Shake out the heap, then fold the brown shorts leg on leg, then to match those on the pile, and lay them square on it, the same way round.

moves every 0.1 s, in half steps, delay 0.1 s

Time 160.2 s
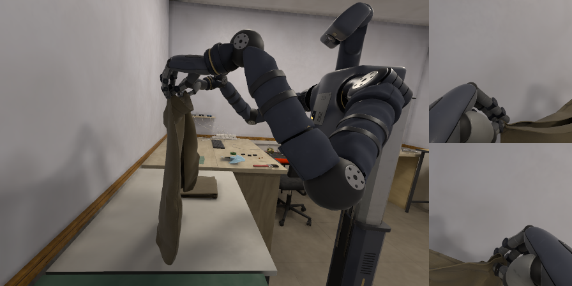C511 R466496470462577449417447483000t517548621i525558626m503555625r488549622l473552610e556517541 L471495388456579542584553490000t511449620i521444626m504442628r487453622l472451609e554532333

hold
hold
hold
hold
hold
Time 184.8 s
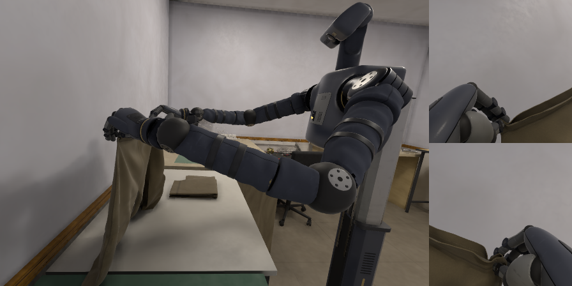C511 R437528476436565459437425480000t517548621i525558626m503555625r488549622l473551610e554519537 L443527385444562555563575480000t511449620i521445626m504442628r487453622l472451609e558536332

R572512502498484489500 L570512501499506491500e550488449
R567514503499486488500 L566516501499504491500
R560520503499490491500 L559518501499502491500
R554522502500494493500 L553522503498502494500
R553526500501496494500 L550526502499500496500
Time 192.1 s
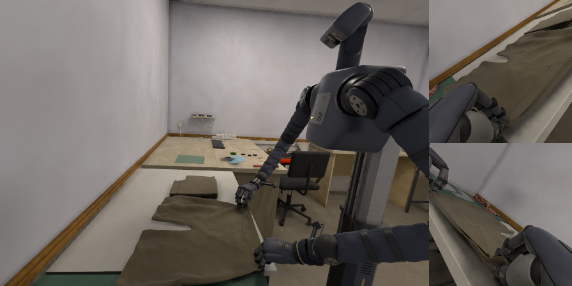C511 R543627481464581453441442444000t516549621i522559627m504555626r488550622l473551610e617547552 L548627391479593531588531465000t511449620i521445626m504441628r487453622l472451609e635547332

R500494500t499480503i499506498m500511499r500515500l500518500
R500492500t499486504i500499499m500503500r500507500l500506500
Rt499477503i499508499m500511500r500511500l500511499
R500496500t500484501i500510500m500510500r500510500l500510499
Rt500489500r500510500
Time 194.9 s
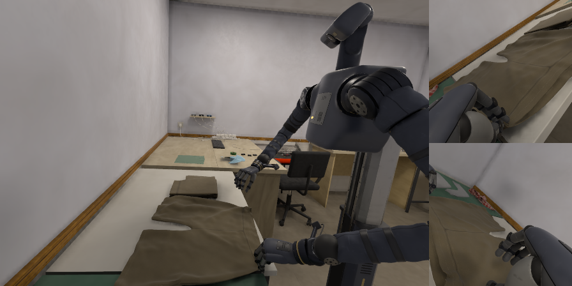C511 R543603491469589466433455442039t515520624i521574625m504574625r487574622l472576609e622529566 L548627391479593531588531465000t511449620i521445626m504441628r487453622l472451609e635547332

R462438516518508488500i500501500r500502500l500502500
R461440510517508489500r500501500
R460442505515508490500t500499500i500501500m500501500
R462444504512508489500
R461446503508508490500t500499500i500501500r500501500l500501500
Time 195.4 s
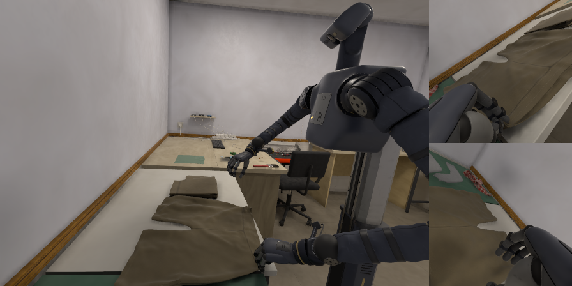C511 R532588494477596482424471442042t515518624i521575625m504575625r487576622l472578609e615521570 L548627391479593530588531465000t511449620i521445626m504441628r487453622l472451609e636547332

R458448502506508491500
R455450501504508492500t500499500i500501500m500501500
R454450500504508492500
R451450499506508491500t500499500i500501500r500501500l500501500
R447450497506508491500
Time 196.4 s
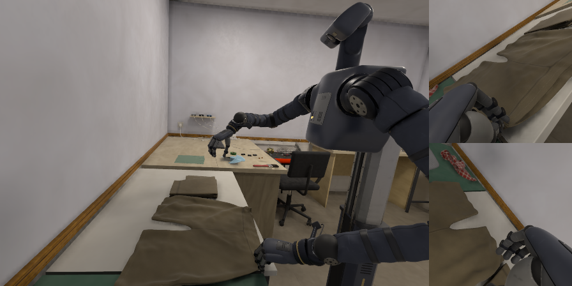C511 R507563493491599494413489451045t515517624i521577625m504577625r487577622l472579609e590523564 L548627391479593530588531465000t511449620i521445626m504441628r487453622l472451609e636547332

R477482494
R485490496
R494496499500500500500
hold
R500500500
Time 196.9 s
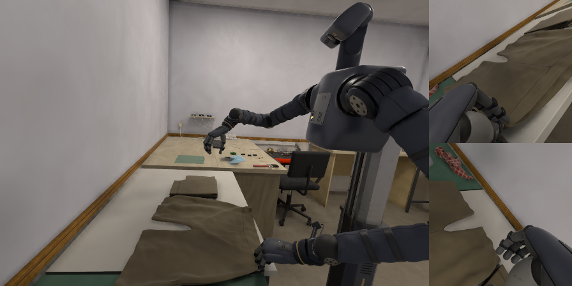C511 R504560493493600495412491452047t514516624i521578625m504577625r487578622l472580609e586524562 L548627391479593530588531465000t511449620i521445626m504441628r487453622l472451609e636547332

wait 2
R496504501500502500500
R490508500
R481514501501504502500
R470520501499506503500
R460530501499508503500
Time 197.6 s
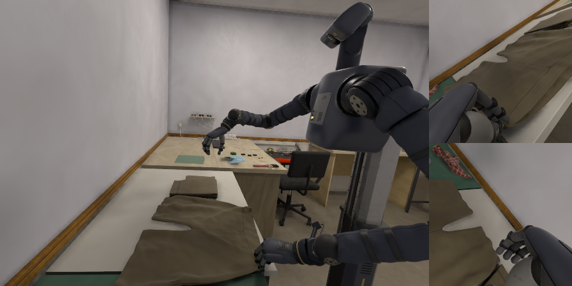C511 R500563493492600496411491455047t514516624i521578625m504577625r487578622l472580609e584526560 L548627391479593530588531465000t511449620i521445626m504441628r487453622l472451609e636547332

R453536503499510503500t501501500r500499500l500499500
R450536500499512503500i500499500
R450536500501512504500i499500500
R450538500501512504500i500499500m500499500
R448538502499512506500t500501500i499500500
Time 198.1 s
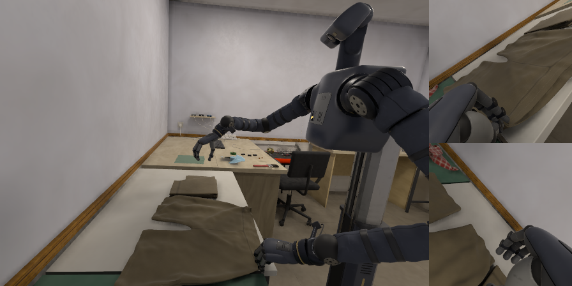C511 R487572493489599496408489464046t515517624i521577625m504577625r487577622l472579609e578532552 L548627391479593530588531465000t511449620i521445626m504441628r487453622l472451609e636547332

R449538503499512506500i500499500
R449538503499510506500i500500501r500499500
R448538502499510503500i500499500e473512467
R448536502499512503500l500499500e471510464
R448536502501512504500
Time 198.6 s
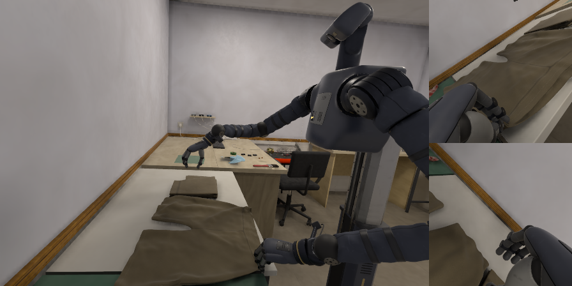C511 R473583494486599496405485473044t515517624i521577625m504577625r487577622l472579609e571536542 L548627391479593530588531465000t511449620i521445626m504441628r487453622l472451609e636547332

R450538500499512506500t500501500
R450538500499512506500m500499500
R449536503501512504500
R449536503501510504500
R451534502499510506500r500499500l500499500
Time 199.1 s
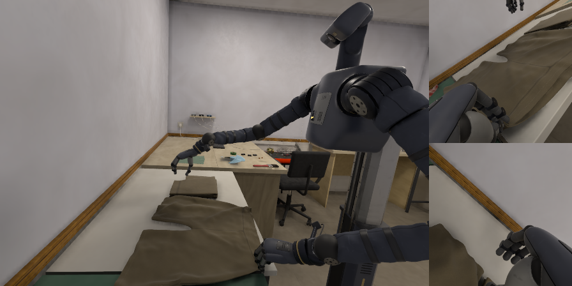C511 R459593494482598498403482484043t515518624i521576625m504576625r487577622l472578609e563539530 L548627391479593530588531465000t511449620i521445626m504441628r487453622l472451609e636547332

R458530499499510503500i500499500
R467524501499508503500
R477516501501506504500
R487510502
R493504500
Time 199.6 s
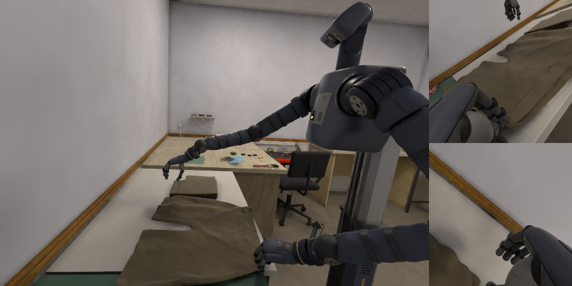C511 R449600494479598498403479491042t515518624i521575625m504576625r487576622l472578609e557539520 L548627391479593531588531465000t511449620i521445626m504441628r487453622l472451609e636547332

hold
hold
hold
R501500502
R501500504500502500500 L498500501 B500500501
B500500502
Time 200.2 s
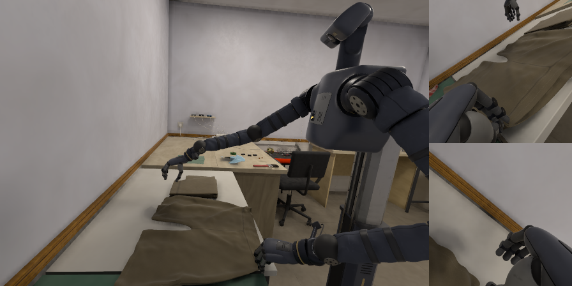C511 R449600494479598499403479491042t515518624i521575625m504576625r487576622l472578609e557539520 L548627391479593531588531465000t511449620i521445626m504441628r487453622l472451609e635547332

R501500502 L499500503 B500500504
R502500503 B500500505
R503500508 L499500503 B500500507
R505500511500502500500 L498500504500502500500 B500500508
R505500514 L496500505 B500500509
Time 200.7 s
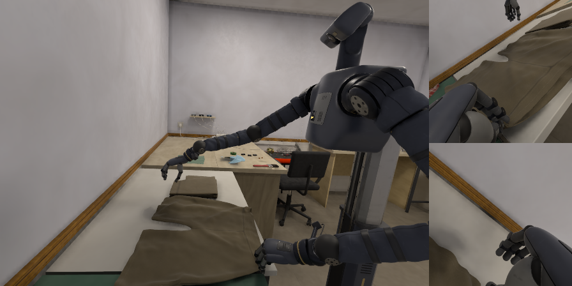C511 R448600492479598498403479490042t515518624i521575625m504576625r487576622l472578609e556539519 L549627390479593530589531466000t511449620i521445626m504441628r487453622l472451609e637547332

R505500518500504500500 L496500508499504498500 B500500509
R506498520 L495502511 B500500510
R509500523500504500500 L494500509500504500500 B500500512
R510500525500504500500 L495500511500504500500 B500500513
R509500528500504500500 L495500511500504500500 B500500514
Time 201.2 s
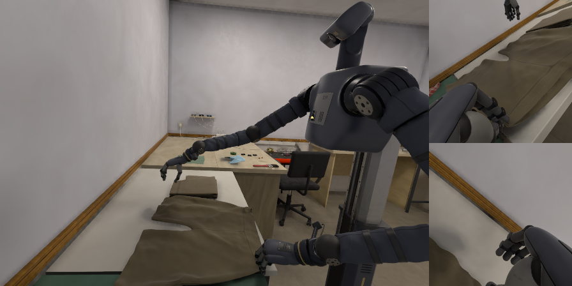C511 R448600491479598498403479489042t515518624i521575625m504576625r487576622l472578609e555540520 L549627390479593530589531467000t511449620i521445626m504441628r487453622l472451609e639549333

R510500529500504500500 L493500512500506500500 B500500515
R511500534500506500500 L492500513500506500500 B500500516
R512500535500506500500 L490500514500506500500 B500500516
R511498538500506500500 L491500518500506500500 B500500517
R513500540499506498500e513498530 L490500517500506500500 B500500518
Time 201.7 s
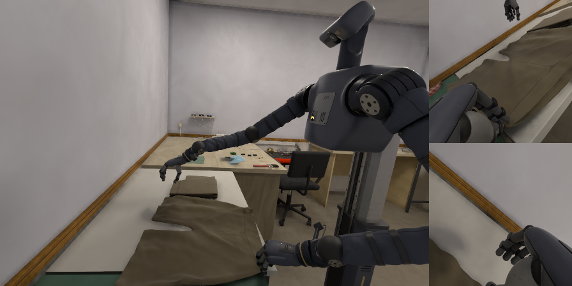C511 R447600490479598498403479488042t515518624i521575625m504576625r487576622l472578609e554541522 L549627389479593530589531467000t511449620i521445626m504441628r487453622l472451609e641550333

R514500541500506500500e514496532 L491500518500506500500 B500500520
R515500543500508500500 L488500518500506500500e487510506 B500500520
R515500543500508500500 L489500520500508500500 B500500521
R516500549500508500500 L487500521500508500500 B500500521
R515500550500508500500 L487500521499508498500 B500500522
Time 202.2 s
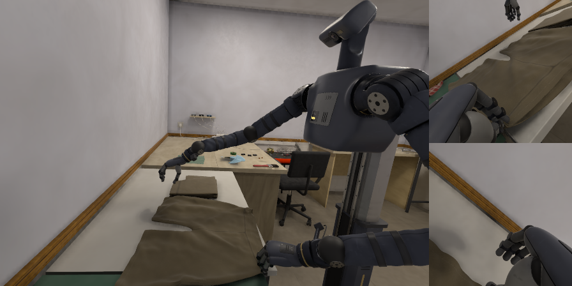C511 R447600488479598498403479488042t515518624i521575625m504576625r487576622l472578609e552541525 L550627388478593530590531468000t511449620i521445626m504441628r487453622l472451609e644553334

R516500552500508500500 L486500522500508500500 B500500523
R516500552500508500500 L489500522500508500500 B500500523
R517500554500508500500 L486500522500508500500 B500500523
R518500555500508500500 L485500525500510500500 B500500524
R518498558500510500500 L485500525500510500500 B500500525
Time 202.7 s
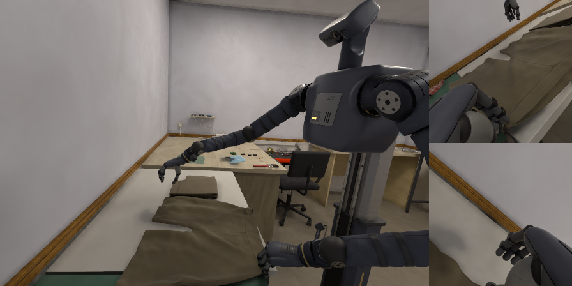C511 R446600487479598497403479487042t515518624i521575625m504576625r487576622l472578609e550541527 L550627388478593529590531469000t511449620i521445626m504441628r487453622l472451609e647555335

R518500558502510499500 L487500523500508500500 B500500525
R518500558502510499500 L485500525500508500500 B500500525
R519500560500510500500 L484500526500510500500 B500500525
R520500561500510500500 L484500526500510500500 B500500525
R518500563500510500500e523486540 L484500526500510500500 B500500525
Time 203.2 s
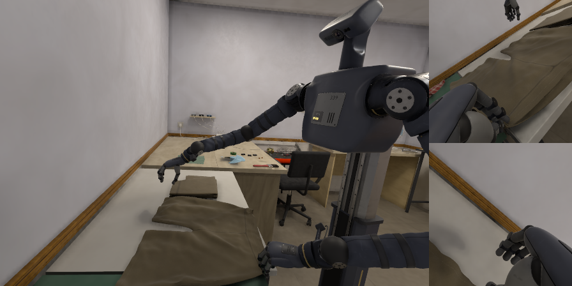C511 R446600486479598498403479487042t515518624i521575625m504576625r487576622l472578609e548540529 L550627387478593529590531469000t511449620i521445626m504441628r487453622l472451609e649557337

R517500561500510500500 L485498527500510500500 B500500525
R519500560499508498500 L485500525499510498500 B500500525
R519500560499508498500 L485500525499510498500 B500500525
R518500563500510500500 L484500526500510500500 B500500524
R519500560500510500500 L485500527500510500500 B500500524
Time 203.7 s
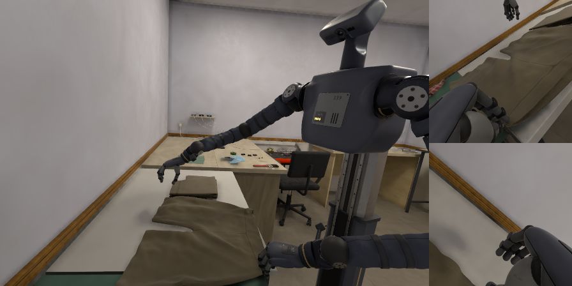C511 R446600485480598497403479486042t515518624i521575625m504576625r487576622l472578609e545536531 L551627387478593529590530469000t511449620i521445626m504441628r487453622l472451609e651560339

R519500560500510500500 L485500525500508500500 B500500524
R518500558500510500500 L485500525500508500500 B500500524
R518500558500510500500 L485500525502510499500 B500500523
R518500558500508500500 L484498523500510500500 B500500523
R518500558502508499500 L484500523500508500500 B500500523
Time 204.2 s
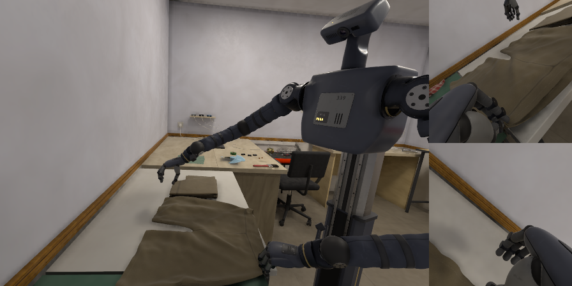C511 R446600485479598497403479487042t515518624i521575625m504576625r487576622l472578609e543532533 L550627387478593529590531469000t511449620i521445626m504441628r487453622l472451609e652561340

R518500555502510499500 L485500525500508500500 B500500522
R515498555500510500500 L487500523500508500500 B500500521
R515500555500508500500 L487500523500508500500 B500500520
R516500552500508500500 L486500522500508500500 B500500520
R516500549500508500500 L486500522500508500500 B500500519
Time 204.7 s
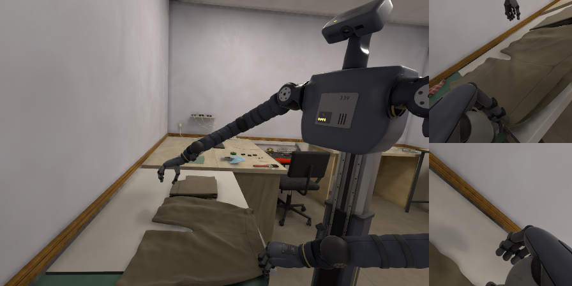C511 R446600486479598498403479487042t515518624i521575625m504576625r487576622l472578609e540527534 L550627387478593529590531470000t511449620i521445626m504441628r487453622l472451609e653563343

R515500548500508500500 L487500521500508500500 B500500518
R514500546500508500500e510474522 L489500520500508500500 B500500517
R513500544500506500500 L489500520500508500500 B500500516
R512500543500506500500 L489500520500506500500 B500500515
R513500540500506500500 L488498518500506500500 B500500514
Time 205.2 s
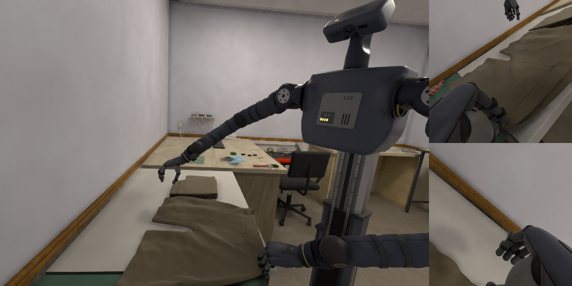C511 R446600487479598497403479487042t515518624i521575625m504576625r487576622l472578609e537521534 L550627388478593529590531469000t511449620i521445626m504441628r487453622l472451609e653563344

R511500538500506500500 L491500516500506500500 B500500514
R510500537502506499500 L492500513500506500500 B500500513
R510500532502506499500 L492500513500506500500 B500500511
R510500529500506500500 L490500514500504500500 B500500510
R509500528 L492500513500504500500 B500500509
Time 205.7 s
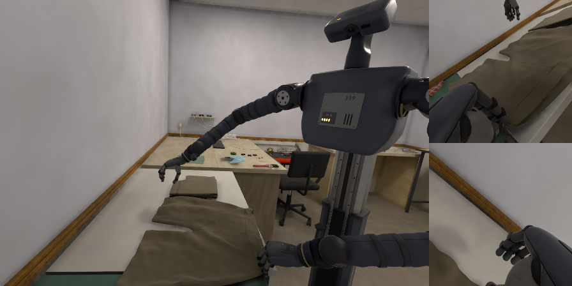C511 R447600488479598498403479488042t515518624i521575625m504576625r487576622l472578609e535516534 L550627388478593529590531468000t511449620i521445626m504441628r487453622l472451609e653564346

R508500526500504500500 L493500512500504500500 B500500508
R507500524500504500500 L494500509500504500500 B500500506
R506500520500504500500 L496500508 B500500505
R506500515 L496500508500502500500 B500500504
R503498512 L497500507500502500500 B500500504
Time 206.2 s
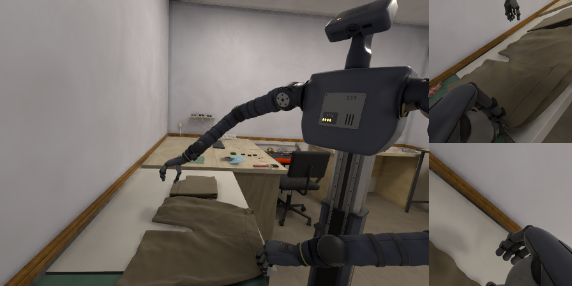C511 R447600490479598498403479489042t515518624i521575625m504576625r487576622l472578609e535514534 L549627389478593529589531468000t511449620i521444626m504441628r487453622l472451609e653564347

R502500511500502500500 L498500504500502500500
R503500508 L498500504
R504502509 L498500504500502500500
R503500508 L498500504
hold
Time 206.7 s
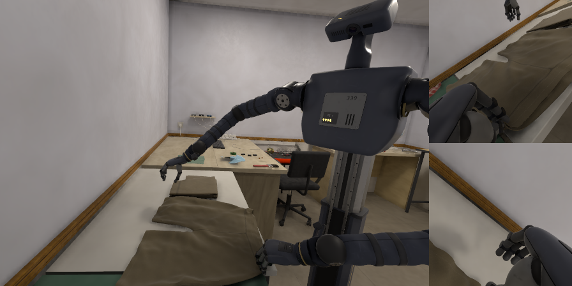C511 R448600492479598498403479489042t515518624i521575625m504576625r487576622l472578609e535512534 L549627390479593530589531467000t511449620i521444626m504441628r487453622l472451609e652564347

hold
L500498500
hold
hold
hold
Re497498502 Le504508499
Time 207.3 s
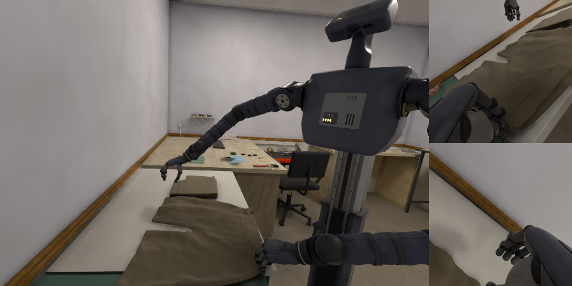C511 R448600492479598498403479489042t515518624i521575625m504576625r487576622l472578609e535512535 L549627390479593530589531466000t511449620i521444626m504441628r487453622l472451609e652564347

R500498500
Re495496503 Le504514499
Re495496503 Le504516499
Re495496503 Le507518500
Re494494502 L500498500e506518501
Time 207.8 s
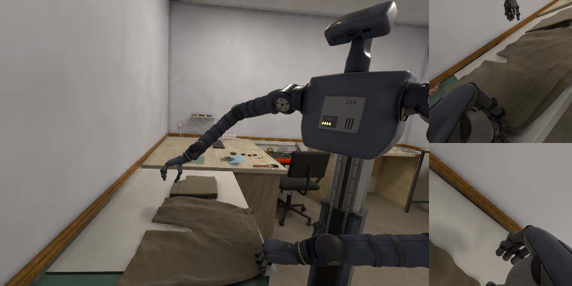C511 R448600492479598498403479489042t515518624i521575625m504576625r487576622l472578609e534512535 L549627390479593530589531467000t511449620i521444626m504441628r487453622l472451609e653568347

Re492492503 Le507520500
Re491492501 Le506522498
Re494492502 Le506524498
Re497496502 Le504524499
Re503506505 Le504526499
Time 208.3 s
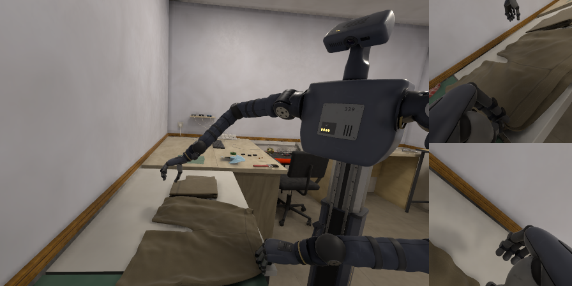C511 R448600492479598498403479489042t515518624i521575625m504576625r487576622l472578609e532510536 L549627390479593530589531467000t511449620i521444626m504441628r487453622l472451609e655574346

Re510518508 Le504526499
Re515526512 Le504528499
Re517530510 L500498500e503530498
Re518532512 Le503530498
Re517532510 Le503530498
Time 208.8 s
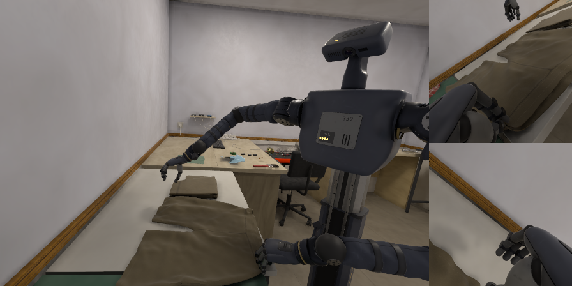C511 R448600492479598498403479489042t515518624i521575625m504576625r487576622l472578609e536517539 L549626390479593530589531467000t511449620i521444626m504441628r487453622l472451609e656582346

Re516530509 Le501530497
Re516532509 Le501530497
Re514532507 Le501530497
Re514532507 L500500500e501530497
Re514534507 Le498530497
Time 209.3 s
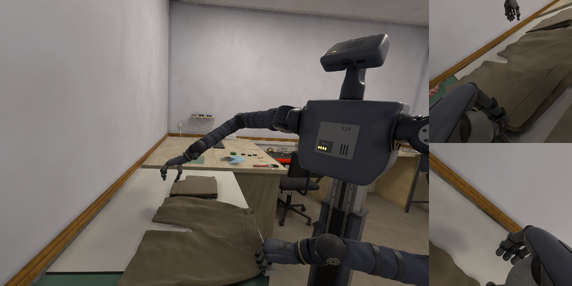C511 R448600492479598498403479489042t515518624i521575625m504576625r487576622l472578609e540526541 L549627390479593530589531466000t511449620i521444626m504441628r487453622l472451609e656590345

Re513536505 Le498530497
Re512534507 Le498528497
Re511532505 Le497528495
Re509530503 Le497526495
Re508528504 Le496526498
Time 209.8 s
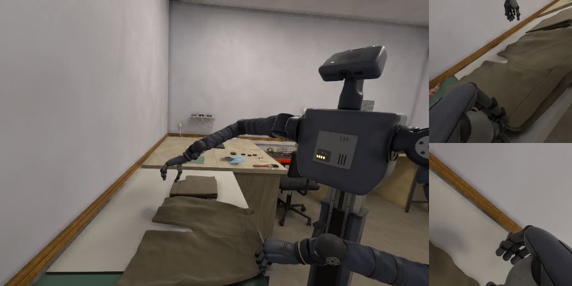C511 R448600492479598498403479489042t515518624i521575625m504576625r487576622l472578609e543535542 L549627390479593530589531466000t511449620i521444626m504441628r487453622l472451609e656598344

R500500500e507526503 Le496524498
Re507526503 Le495522496
Re506524501 Le495520496
Re504520502 Le496518498
Re504518502 Le496516498
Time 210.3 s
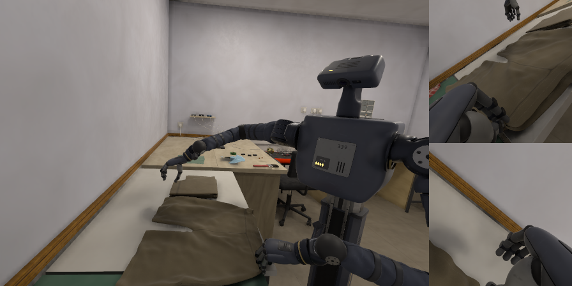C511 R448600492479598498403479489042t515518624i521575625m504576625r487576622l472578609e545541543 L549626390479593530589531467000t511449620i521444626m504441628r487453622l472451609e655604344

Re503516501 L500502500e496516498
Le497514499
hold
Re501510502 Le498508497
R500502500
